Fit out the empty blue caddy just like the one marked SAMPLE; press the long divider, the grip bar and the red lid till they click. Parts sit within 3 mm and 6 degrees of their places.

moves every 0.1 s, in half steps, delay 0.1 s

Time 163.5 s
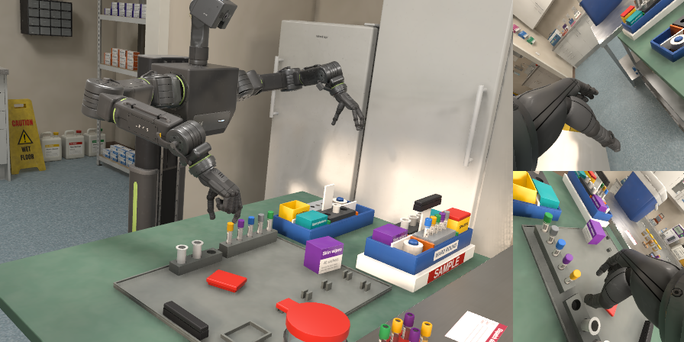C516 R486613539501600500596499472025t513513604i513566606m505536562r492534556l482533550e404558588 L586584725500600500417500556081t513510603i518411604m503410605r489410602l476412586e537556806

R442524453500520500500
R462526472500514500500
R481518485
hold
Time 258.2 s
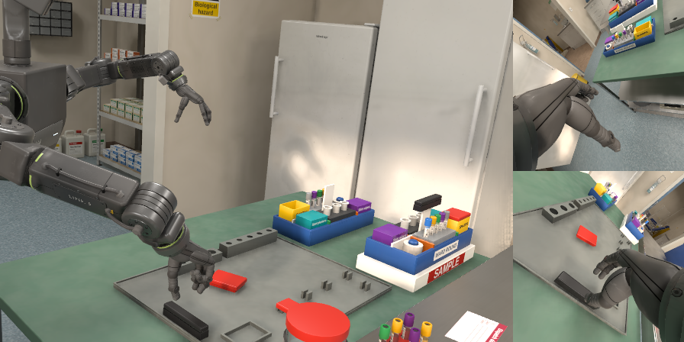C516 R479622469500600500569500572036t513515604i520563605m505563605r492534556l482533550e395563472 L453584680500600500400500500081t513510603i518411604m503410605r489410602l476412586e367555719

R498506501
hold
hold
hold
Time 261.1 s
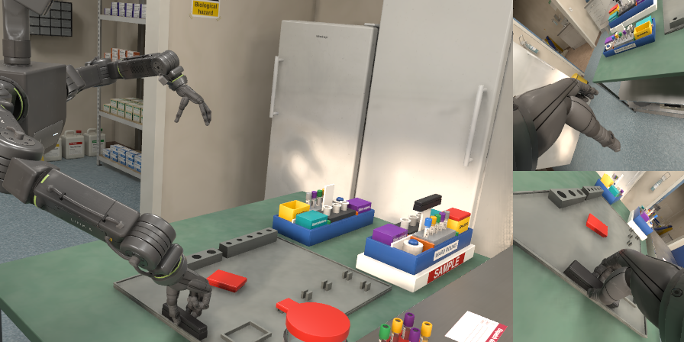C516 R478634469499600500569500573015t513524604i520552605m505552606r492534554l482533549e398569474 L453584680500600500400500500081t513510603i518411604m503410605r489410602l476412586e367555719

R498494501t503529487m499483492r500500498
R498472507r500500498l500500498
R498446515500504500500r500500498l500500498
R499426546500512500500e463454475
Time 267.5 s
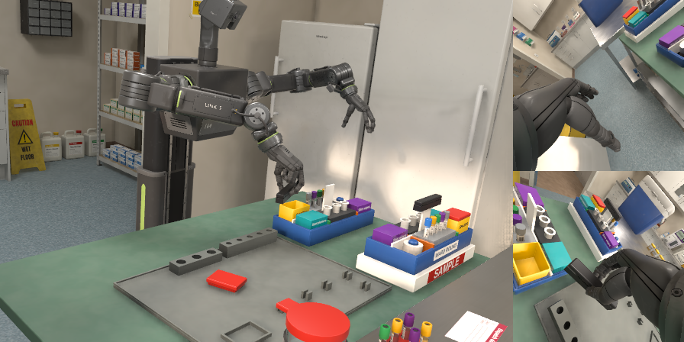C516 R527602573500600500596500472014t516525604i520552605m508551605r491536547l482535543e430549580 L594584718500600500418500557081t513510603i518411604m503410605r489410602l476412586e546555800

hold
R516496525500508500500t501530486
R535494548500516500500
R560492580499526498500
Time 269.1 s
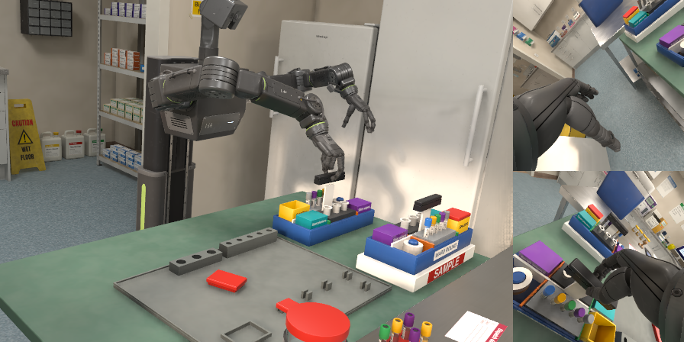C516 R560602615501600498572498430014t515524604i519552605m508550605r491536547l482535543e477538596 L595584718500600500418500557081t513510603i518411604m503410605r489410602l476412586e546555800

Ri498487495m496484491
hold
hold
hold
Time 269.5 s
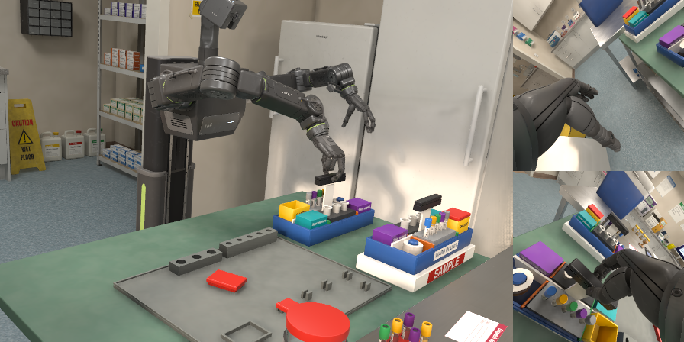C516 R561602615502600498571498430014t515524604i519552605m508550605r491536547l482535543e478539597 L594584718500600500418500557081t513510603i518411604m503410605r489410602l476412586e546555800

hold
R495498497t500531486
hold
hold
hold
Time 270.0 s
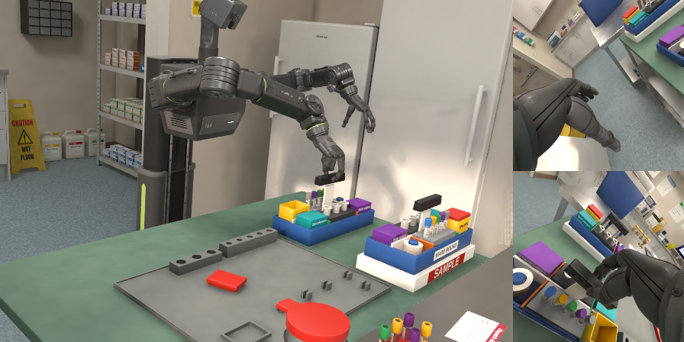C516 R561602615502600499572498430014t514524604i519551605m508550605r491536547l482535543e478539597 L594584718500600500418500557081t513510603i518411604m503410605r489410602l476412586e546555800

hold
R497500497505498496500
R496502493510494491500i499488496m496483491
R493504492515492487500
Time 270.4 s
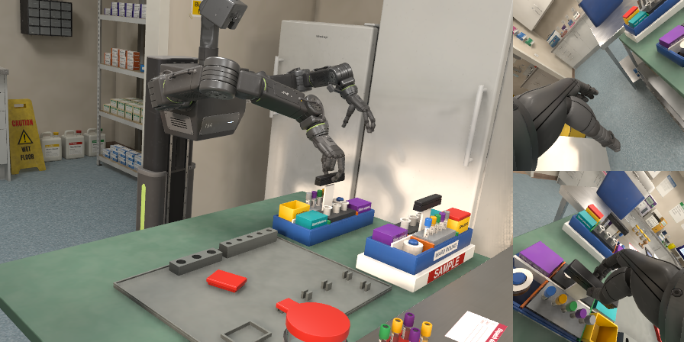C516 R561602615503600500572498431014t514524604i520552605m507551605r491536547l482535543e477539596 L595584718500600500418500557081t513510603i518411604m503410605r489410602l476412586e546555800

R493504490514490485500
R494506493511492488500
R496506495
R496506499m499484492
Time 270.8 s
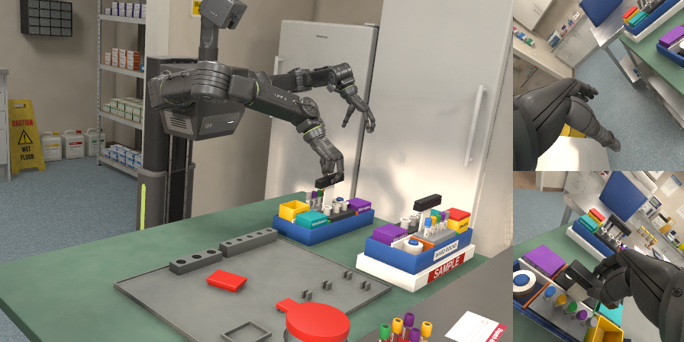C516 R560603614509599507575498434014t513525604i521552605m505551605r491536547l482535543e472542592 L594584718500600500418500557081t513510603i518411604m503410605r489410602l476412586e546555800

R494504502
R490502507
R488502508i498487495m503486493
R492502507
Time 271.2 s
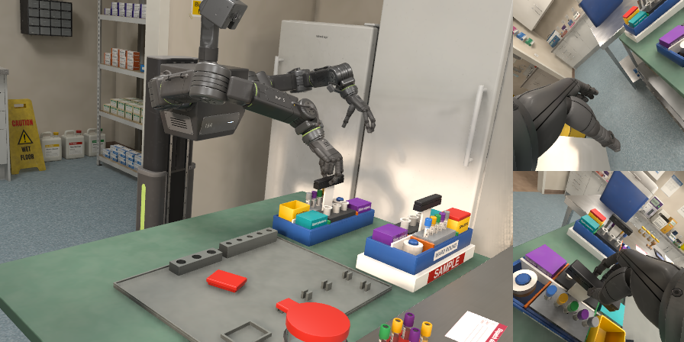C516 R560604614509599507575498434014t513525604i520552605m500550605r491536547l482535543e472542592 L595584718500600500418500557081t513510603i518411604m503410605r489410602l476412586e546555800

R497502503
R503504503499500502500
R507504504497500505500t503529487m502484492
R509504503494500508500
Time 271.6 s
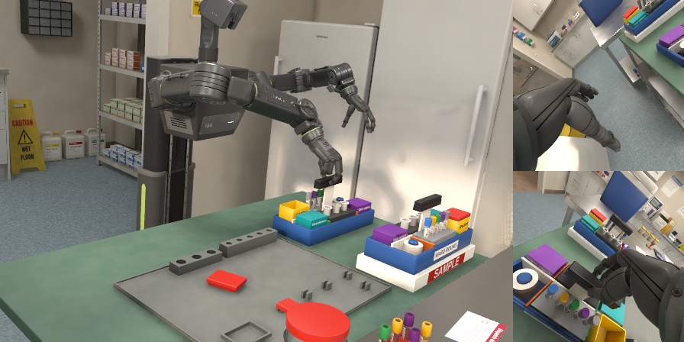C516 R560604615509599507575498434014t512525604i520552605m502551605r491536547l482535543e472542592 L594584718500600500418500557081t513510603i518411604m503410605r489410602l476412586e546555800

R507504504491500511500
R502504506487500512500
R498504507487500512500
R495504504488500510500
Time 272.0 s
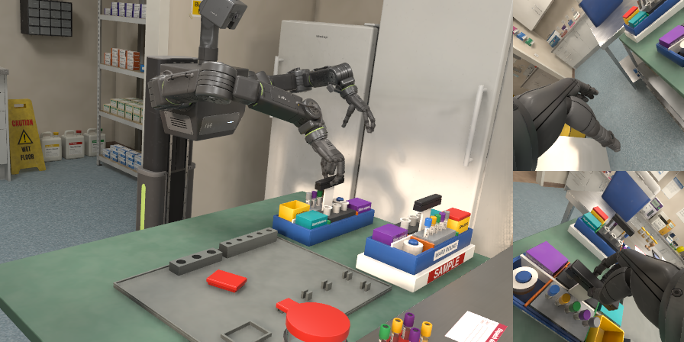C516 R561605615504600502575499434014t512524604i520552605m500550605r491536547l482535543e476542595 L594584718500600500418500557081t513510603i518411604m503410605r489410602l476412586e546555800

R496504499
R495502497
hold
Rt502530487i497487495m504484492
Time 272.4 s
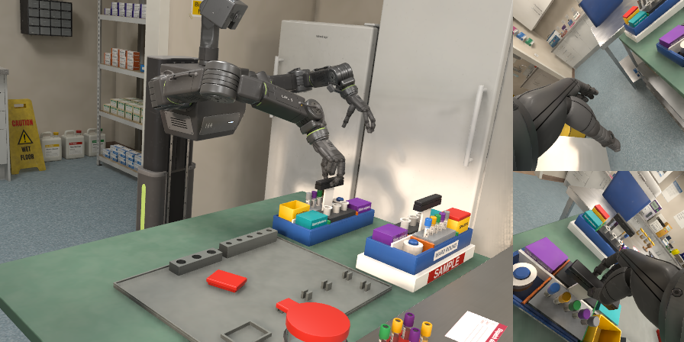C516 R561605616500600498576498434014t512524604i520552605m500550605r491536547l482535543e478541596 L595584718500600500418500557081t513510603i518411604m503410605r489410602l476412586e546555800

hold
hold
R493506496t504540477i498480491m504479487e503498503
R492512494501502502500t505542475i498479490m503477486
R492516494t505542474i498478490m502477485
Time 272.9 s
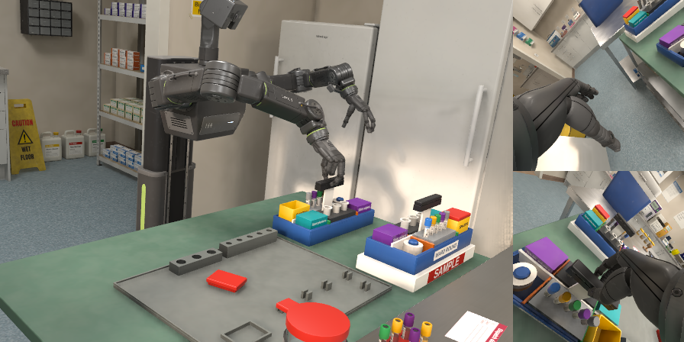C516 R561606616500600498576499435014t512525604i518552605m503551605r491536547l482535543e478541596 L595584718500600500418500557081t513510603i518411604m503410605r489410602l476412586e546555800

R494518495m500477486
R495520497
R493520498
R493524498
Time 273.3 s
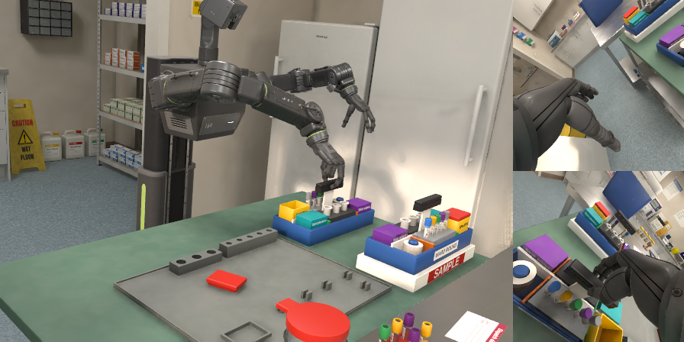C516 R561608615500600498575499434013t513525604i521551605m505551605r491536547l482535543e479541597 L594584718500600500418500557081t513510603i518411604m503410605r489410602l476412586e546555800

R495528497
Rt506542474
hold
hold
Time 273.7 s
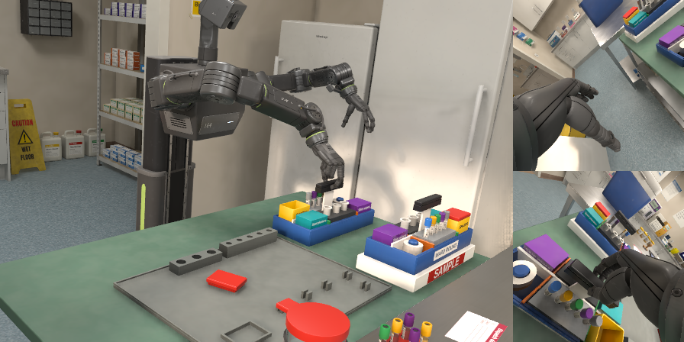C516 R561608615500600498575498434013t513526604i521551605m505551605r491536547l482535543e479542597 L594584718500600500418500557081t513510603i518411604m503410605r489410602l476412586e546555799

hold
R494514495
R493504496t504534483i496484493m499482491
R493500496t501513496i499494498m500494497
R495498497t500499500i501500500m499500500
Ri501501500m499501500
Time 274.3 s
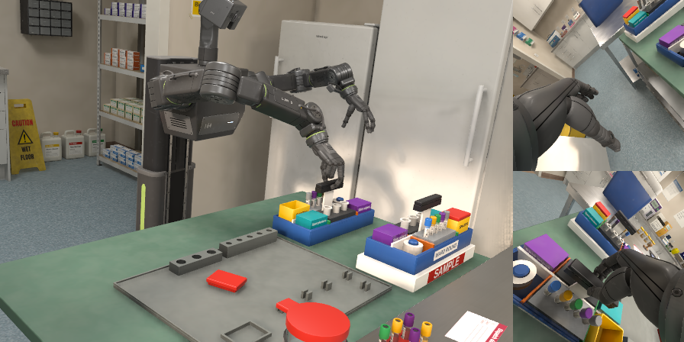C516 R561608615499600498575499434015t514524604i521552605m506552605r491536547l482535543e478542596 L595584718500600500418500557081t513510603i518411604m503410605r489410602l476412586e546555799

Rt499499500i500502500m499501500
Rt499499500i500502500m500502500
R496494499t499497500i500504500m500504500
R495472497t499491500i499509500m500510500r500499503l500499503
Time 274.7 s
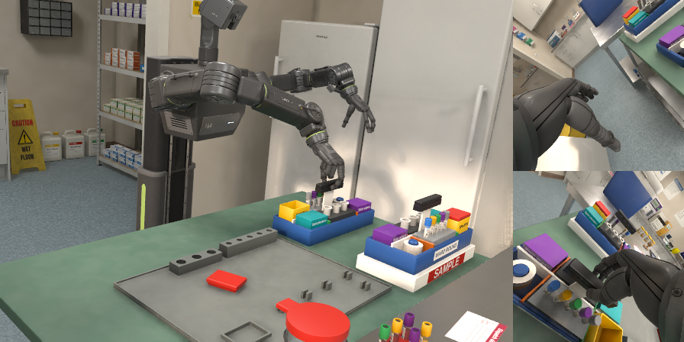C516 R561608615499600498575499434019t514522604i521554605m505554605r491536547l482535543e478542596 L594584718500600500418500557081t513510603i518411604m503410605r489410602l476412586e546555800

R491446492500502500500t499488500i499514500m500514500e488470502
R475438464500512500500t500485500i499517500m500516500r500499506l501498505
R453448433500524500500t500484500i500517500m500517500r500499504l500500503e454470480
R435476402500534500500t500488500i500511500r500500503l500500502e440470474
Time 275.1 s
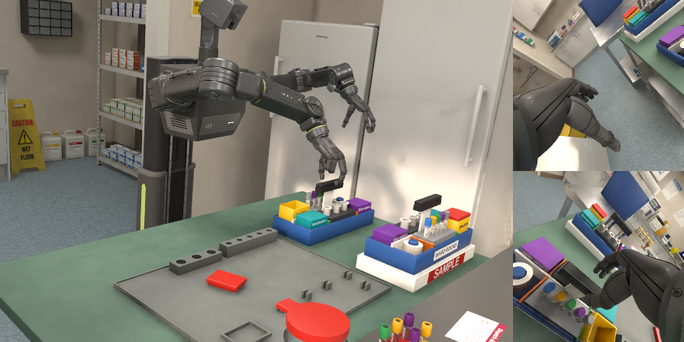C516 R559601613499600498573499432051t513508604i520572605m505571606r491534552l482533547e474537595 L595584718500600500418500557081t513510603i518411604m503410605r489410602l476412586e546555800

R424502385500540500500r500500502l500500501e437480471
R420520378500544500500e436494469
R419530376500544500500r500500502l501500501e438506468
R418534374500546500500
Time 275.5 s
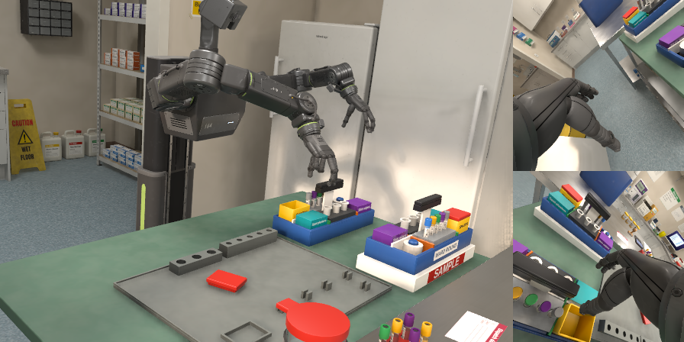C516 R550600598499600498560499420068t513499604i520579605m505579606r491534554l482533548e467535592 L594584718500600500418500557081t513510603i518411604m503410605r489410602l476412586e546555800

R418534374500544500500
R417534375500544500500l500500501
R417536375500544500500e447524476
R417536375500544500500l500499501
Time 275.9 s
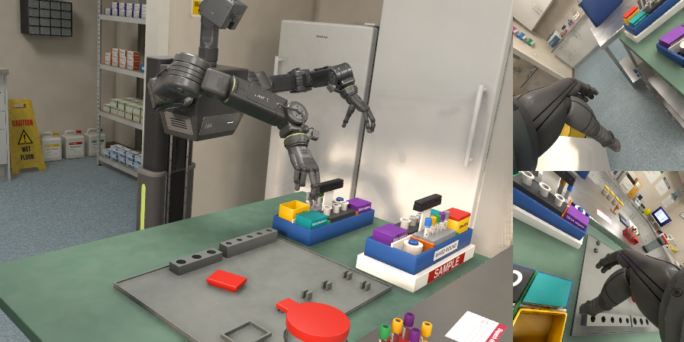C516 R538605579499600499540500408069t513498604i520579605m505580606r491534555l482533549e457538586 L594584718500600500418500557081t513510603i518411604m503410605r489410602l476412586e546555800

R419536376500546500500
R419534376500546500500
R417536377500546500500
R417536377500544500500
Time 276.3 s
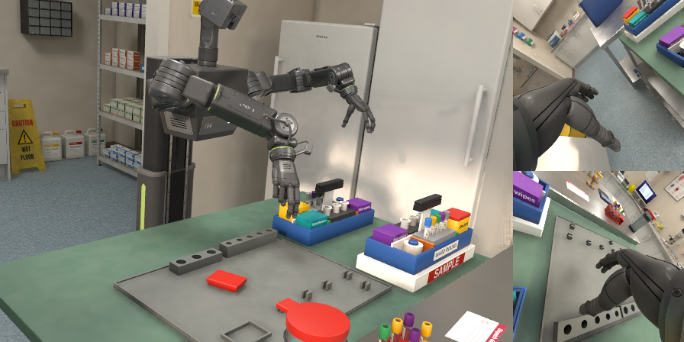C516 R525612557499600500514501401069t513498604i520579605m505580606r491534555l482533550e448544583 L594584718500600500418500557081t513510603i518411604m503410605r489410602l476412586e546555800

R417536377498544501500
R417536377498544501500
R417534377498544501500
R420534378499544498500e511532497
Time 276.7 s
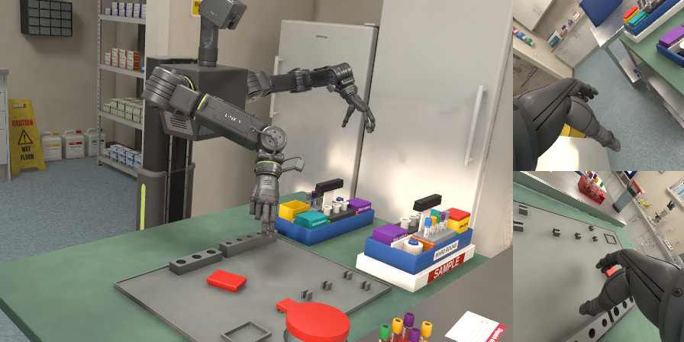C516 R514617541499600501494501400069t513498604i520579605m505580606r491534555l482533550e446548581 L594584718500600500418500557081t513510603i518411604m503410605r489410602l476412586e546555800

R423532381499542498500
R430530392498538499500
R438524404498534501500
R447520422498528501500
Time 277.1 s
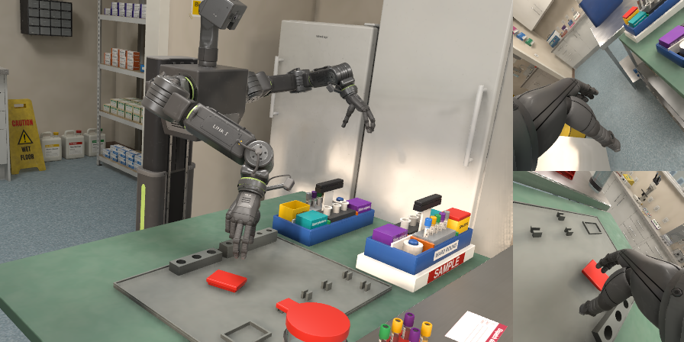C516 R501623520500600502469501405069t513498604i520580605m505580606r491534555l482533550e448555581 L594584718500600500418500557081t513510603i518411604m503410605r489410602l476412586e546556800

R459516439498522501500
R473510460498514499500
hold
hold
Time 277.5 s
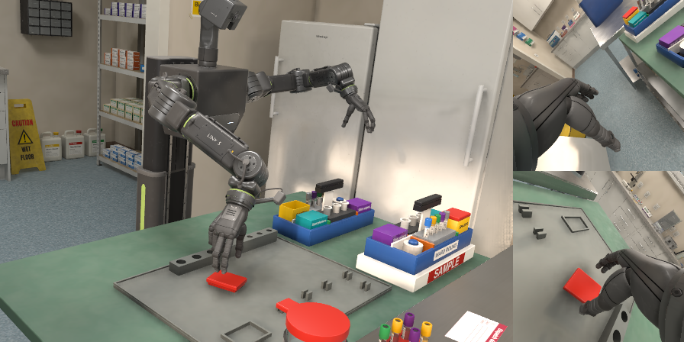C516 R496625511499600501459501409069t513498604i520580605m505580606r491534555l482533550e451558582 L594584718500600500418500557081t513510603i518411604m503410605r489410602l476412586e546556800

hold
hold
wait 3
R499498504
hold
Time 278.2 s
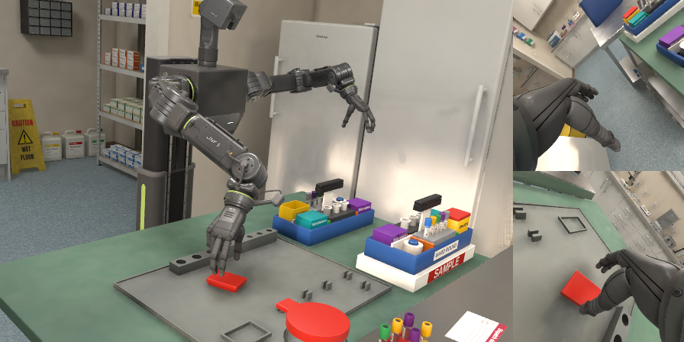C516 R495625510500600501458500409069t513498604i520580605m505580606r491534555l482533550e452559582 L594584718500600500418500557081t513510603i518411604m503410605r489410602l476412586e546556800

hold
hold
R497516505
R498534507
R498548507
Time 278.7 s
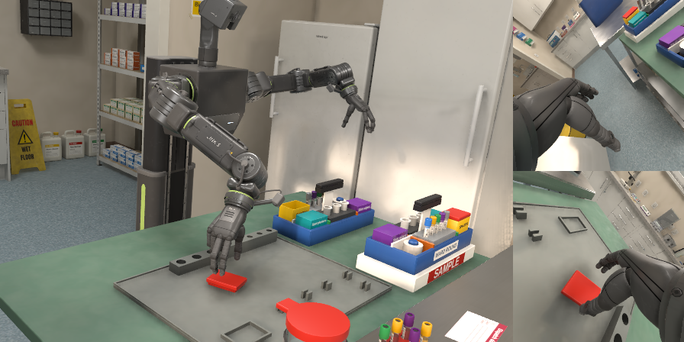C516 R495626510500600501458500409069t513498604i520580605m505580606r491534555l482533550e452559582 L594584718500600500418500557081t513510603i518411604m503410605r489410602l476412586e546556800

R497550505t500503500i499497500m500498500
R497542503t500505500i499495500m500496500
R497532503t500505500i500495500m500496500
R499518502t500505500i500495500m500495500
